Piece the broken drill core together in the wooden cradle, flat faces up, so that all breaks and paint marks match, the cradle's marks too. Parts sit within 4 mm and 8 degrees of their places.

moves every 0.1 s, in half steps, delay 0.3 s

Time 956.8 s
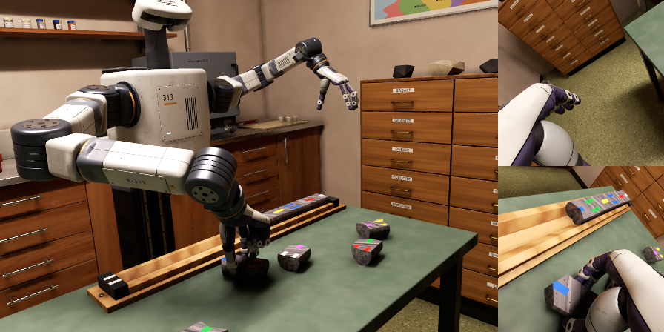C512 R492582428500600500543500590041t515519624i524575625m506575625r490540563l479539557e408522426 L571523588500600500422500563096t515512623i521394624m504394625r487393622l472396602e512495672

R501430502502502499500t504542483i497477494m499477492r500500497l500500498
R499412508502512499500t504540485i497478495m499478493l500500498
R495424519500528500500t504538486i497479495m499479493r500501497l500501498
R491450530501548502500t504537487i498480495m499480493l500501498
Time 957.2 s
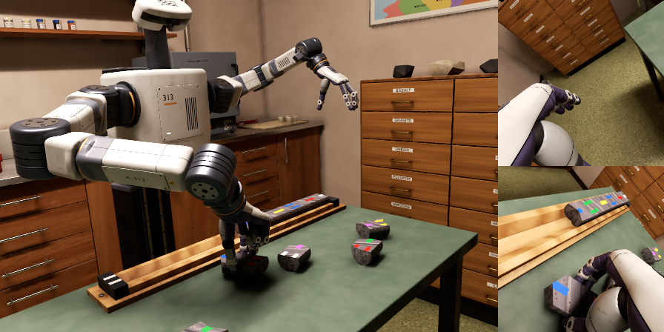C512 R491578428500600500543500590041t515519624i524575625m507575625r490540560l479540554e407520426 L571523588500600500422500563096t515512623i521394624m504394625r487393622l472396602e512495672

R490478542501568502500t503535488i498481495m499481494e426478501
R488492549500582500500t503534489m499482494r500501499l500501499e414478506
R487498554500588500500t503533490i498482496e417478509
R487496554502586499500m499483495r499501499e431482510
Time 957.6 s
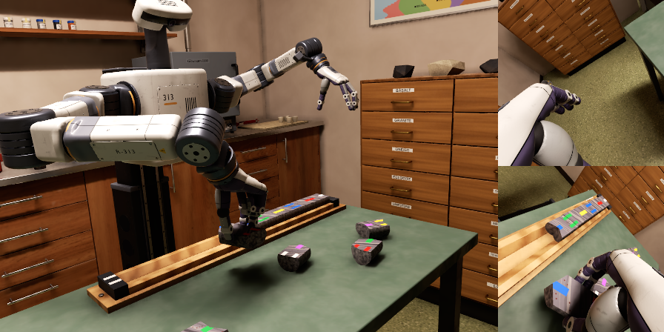C512 R491566432500600500562500579041t515519624i524575625m507575625r490541557l478541552e397515425 L571523588500600500422500563096t515512623i521394624m504394625r487393622l472396602e512495672

R491498552502582499500
R491498549500578500500
R491500549500578500500e490510503
R488502549500582500500t503535489m499482494r500501500e506530501
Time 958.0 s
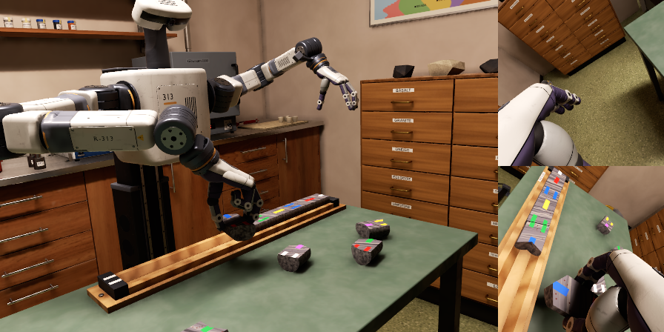C512 R488565441500600500594500534041t515518624i524575625m506575625r490542556l478542551e384511427 L571523588500600500422500563096t515512623i521394624m504394625r487393622l472396602e511494673

R489504550500584500500e530536496
R491506552500588500500
R494510549499584498500
R493512545499578498500t503536488i499481495m500481494
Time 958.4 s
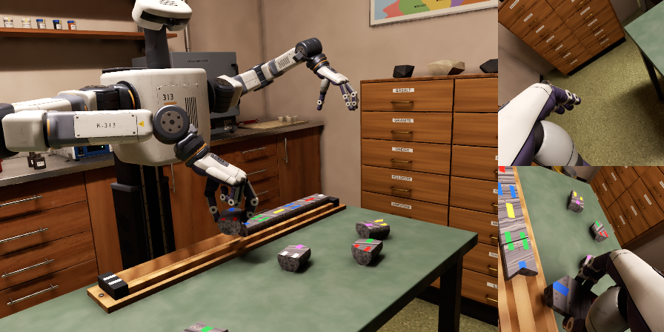C512 R486566451499600500598501482041t515518624i523575625m506575625r490542556l478542551e385515427 L571523588500600500422500563096t515512623i521394624m504394625r487393622l472396602e512494672

R494510533500560500500
R496506521500538500500
R499502508501518502500
hold
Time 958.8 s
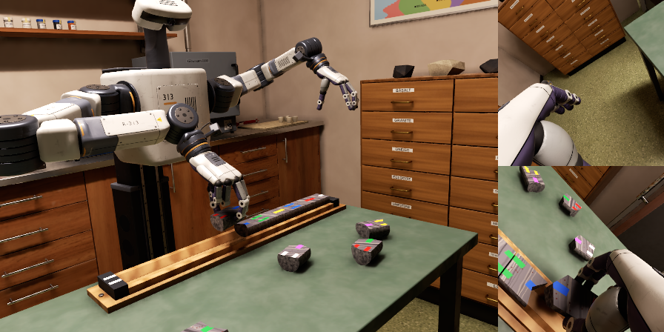C512 R484568460501600500576499435041t515518624i524575625m506575625r490543556l478542551e399521426 L571523588500600500422500563096t515512623i521394624m504394625r487393622l472396602e512494672

Rt503535489i498482496m499482494
R499498498498500501500
hold
hold
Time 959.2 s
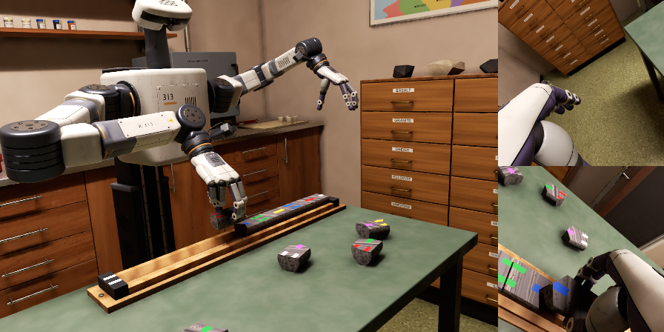C512 R484568462501600501567500426041t515518624i524574625m507575625r490543556l478542551e403522426 L571523588500600500422500563096t515512623i521394624m504394625r487393622l472396602e512494672

R501514502
R501528502500498500500t502534490
R501542502e500512503
R501542502
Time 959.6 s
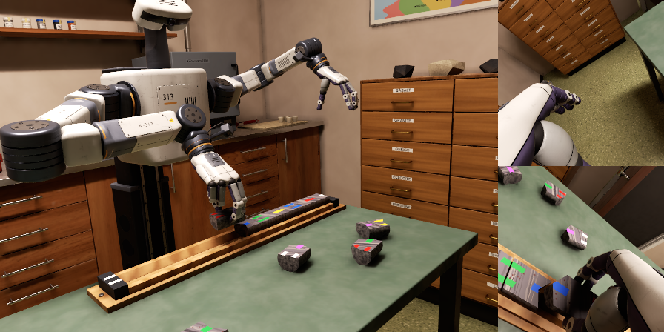C512 R484568462500600500567500426041t515518624i524574625m506575625r490543556l478542551e403522426 L571523588500600500422500563096t515512623i521394624m504394625r487393622l472396602e512494672

R503536503
R504528505
R505516506t503533490i498484496m499483495
R507508505
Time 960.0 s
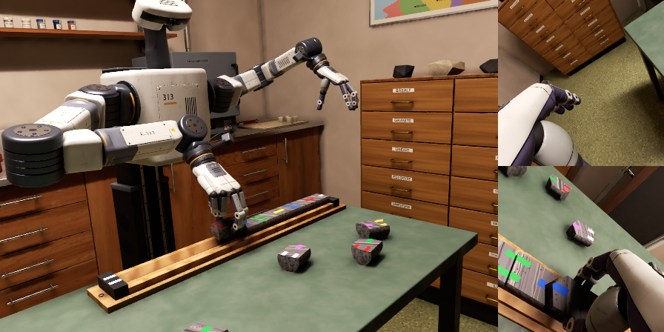C512 R484576462500600500568500427041t515518625i524574625m506574625r490543556l478542551e403525427 L571523588500600500422500563096t515512623i521394624m504394625r487393622l472396602e512494673

hold
R501500502t504536488i498482496m500482494
Rt504538487i498481495
hold
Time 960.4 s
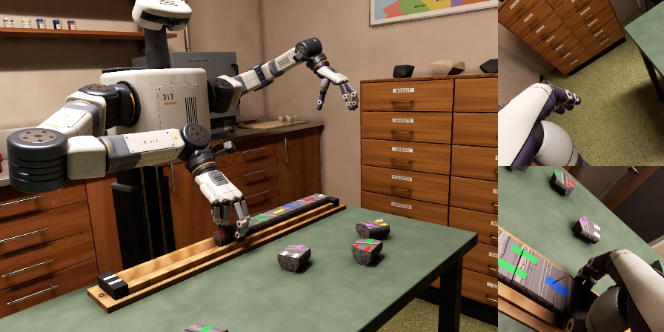C512 R485579463500600500568500427041t515518624i524574625m506574626r490543556l478542551e405527427 L571523588500600500422500563096t515512623i521394624m504394625r487393622l472396602e512494672

hold
Rt502520496i499490498m500490497
Rt500499500i500499500m500499500
Rt500498500i500502500m500502500
Rt500496500i500504500m500504500
